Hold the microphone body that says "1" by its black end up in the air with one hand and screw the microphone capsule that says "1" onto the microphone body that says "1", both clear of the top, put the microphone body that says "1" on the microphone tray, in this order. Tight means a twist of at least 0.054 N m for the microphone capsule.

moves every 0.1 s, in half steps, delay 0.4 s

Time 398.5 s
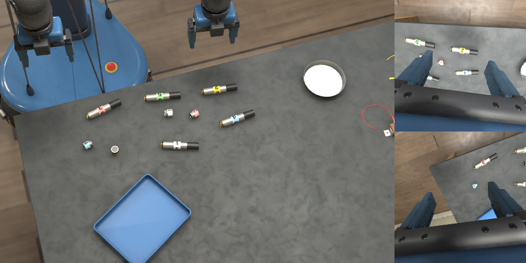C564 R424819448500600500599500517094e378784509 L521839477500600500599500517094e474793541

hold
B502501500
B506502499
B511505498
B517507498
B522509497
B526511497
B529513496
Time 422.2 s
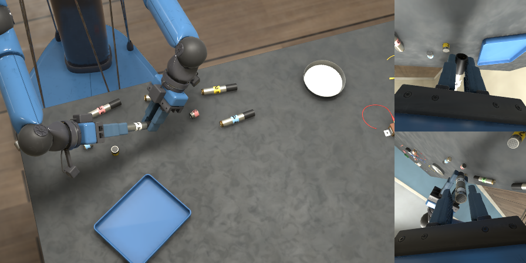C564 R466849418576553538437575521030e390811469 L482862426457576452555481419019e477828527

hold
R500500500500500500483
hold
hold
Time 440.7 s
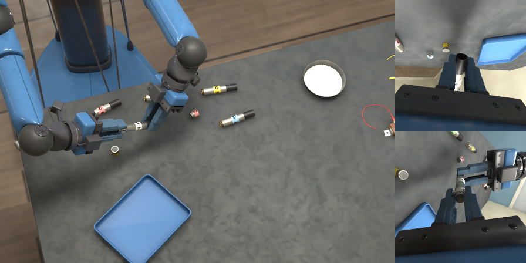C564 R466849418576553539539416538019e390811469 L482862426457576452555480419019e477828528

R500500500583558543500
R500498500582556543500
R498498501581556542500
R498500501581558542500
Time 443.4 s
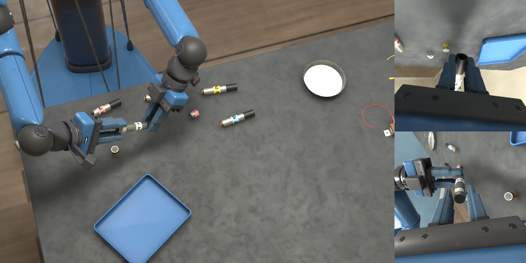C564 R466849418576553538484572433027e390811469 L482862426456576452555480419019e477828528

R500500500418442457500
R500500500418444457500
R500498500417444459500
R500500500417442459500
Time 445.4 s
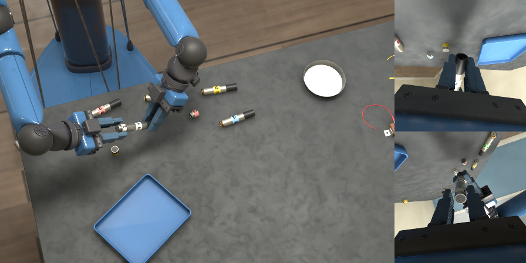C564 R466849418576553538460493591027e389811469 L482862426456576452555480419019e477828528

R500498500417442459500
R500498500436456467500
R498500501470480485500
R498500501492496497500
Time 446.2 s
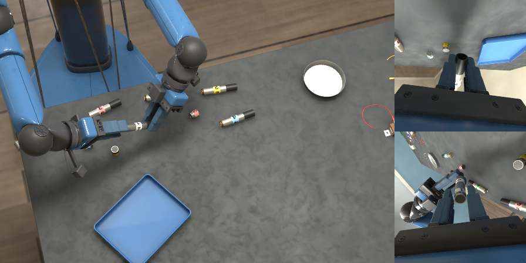C564 R466849418576553538444583498027e390811469 L482862426456576452555480419019e477828528

hold
hold
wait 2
R501498502519514509500
R501498502553536527492
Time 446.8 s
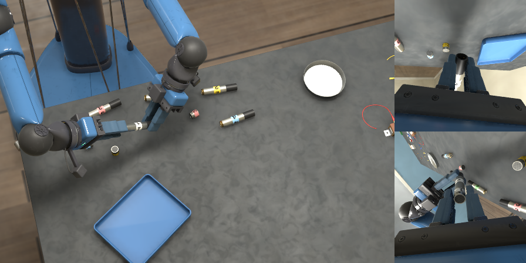C564 R466849418576553538444583497020e390811469 L482862426456576452555480419019e477828528

R500500500575552538500
R500500500583556541500
R500500500583558541500
R500498500581558542500
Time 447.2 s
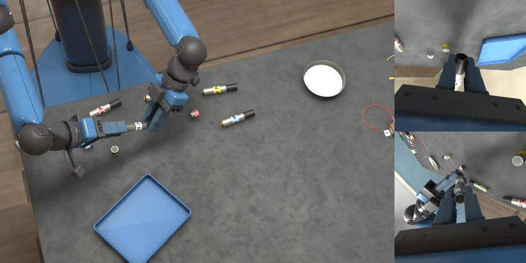C564 R466849418576553538437575520019e390811469 L482862426456576452555480419019e477828528

R501498502583558541500
R501500502583558541500
R500500500581558542500
R500500500581556542500
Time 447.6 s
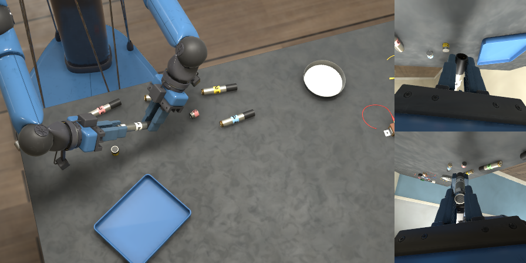C564 R466849418576553538441530575019e390811469 L482862426456576452555480419019e477828528

R500500500583558541500
R500498500583558543500
R500498500582558543500
R502500499581558542500
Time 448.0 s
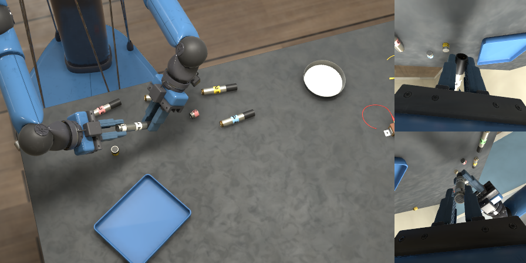C564 R466849419576553538481462590019e390811469 L482862426456576452555480419019e477828528

R500500500581558542500
R500500500581558542500
R500500500581558542500
R500500500583558543500
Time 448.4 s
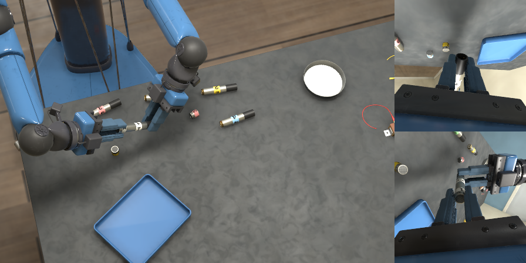C564 R466849419575553539534418547019e390811469 L482862426456576452555480419019e477828528

R500500500582558543500
R500500500581558542500
R500500500581558542500
R500500500581558542500
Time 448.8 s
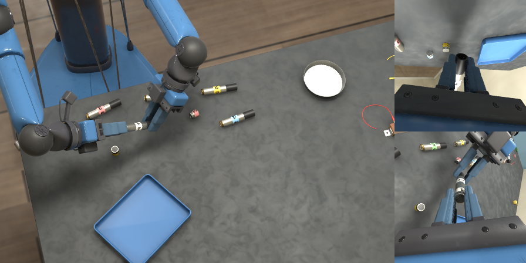C564 R466849419576552539565434463019e390811469 L482862426456576452555480419019e477828528

R500500500581556542500
R500500500583558543500
R500500500583558543500 L500498500500500500500
R500500500581558542500
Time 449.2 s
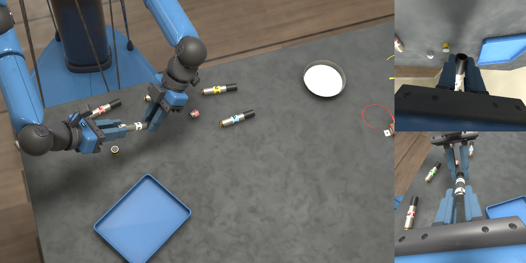C564 R466849419576552539553485416019e390811469 L482862426456576452555480419019e477828528

R500498500582558543500
R501500502583558543500
R501500502564544532500
R501500502530520515500
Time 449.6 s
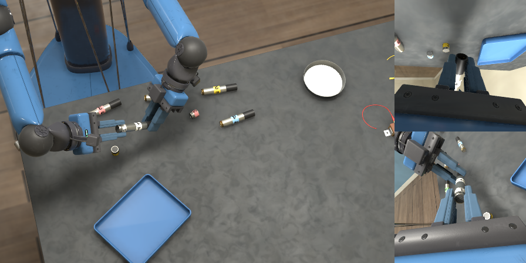C564 R466849418576552539507552415019e390811469 L482862426457576452555480419019e477828527

R500500500509506505500
hold
hold
R499498503500500500531
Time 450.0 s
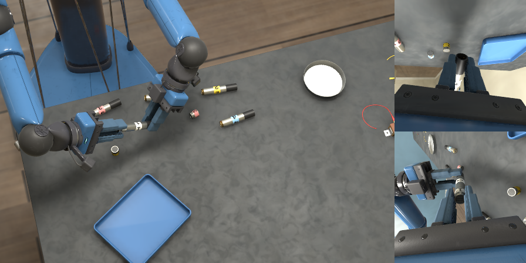C564 R466849419576552538465583456019e390811469 L482862426456576453554481418019e477828527

hold
R501500502
hold
hold
hold
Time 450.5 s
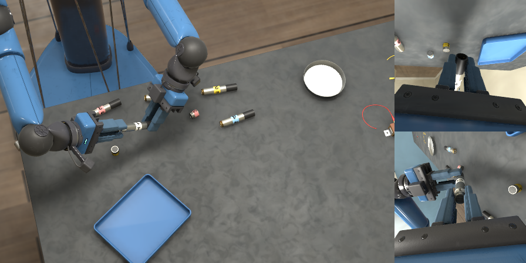C564 R466849419576552538464583458019e390811469 L482862426456576452554480418019e477828527

hold
hold
R491492495
R475482487497500499500
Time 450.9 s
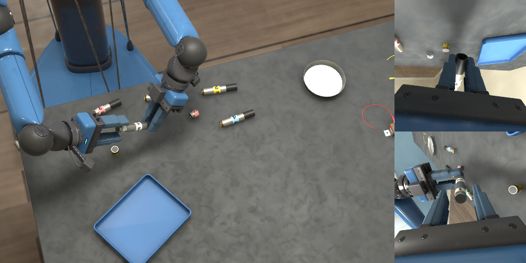C564 R467849419576552538464583458050e390811469 L482862426457576452555480419019e477828527

R458470479497498499500
R440458471497498499500
R439456469497498499500 L502504490504498498500
R450466476497498499500 L507512471512496497500
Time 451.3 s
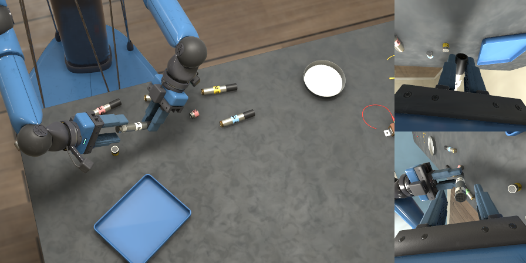C564 R464848417576552538464583457050e389811469 L482862426457576452555480419019e477828527

R470478485 L513520449520492496500
L518522429525488493500
R499498498 L517516419528486490500
L513506418529484487500
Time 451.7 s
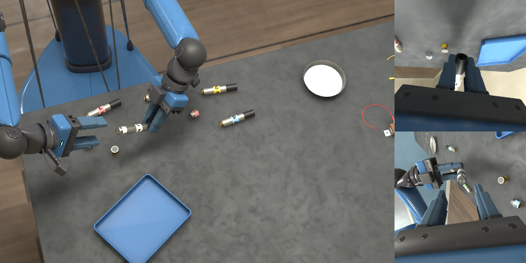C564 R452839411576553538465582455050e384810466 L483863423458579455556483419019e478827524

L507494421529484486500
L504482422526482485500
L498470425523480483500
L493462427523480482500
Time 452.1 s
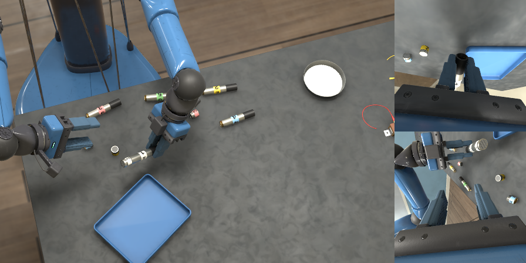C564 R450838410576553538465582455050e384810465 L486867409466588467562495422019e483824507

L492458436518484481500
L493462453513486484500
L493472473507490491500
L495484489
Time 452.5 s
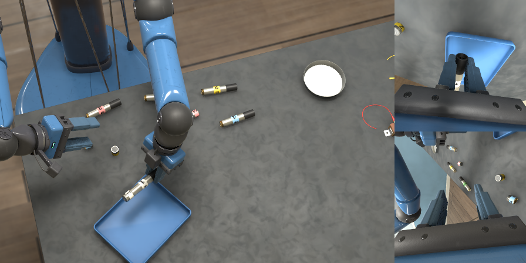C564 R450838410576553538465582455050e384810465 L486863391481597482573502431019e484814483

hold
hold
hold
R500504500 L500504500
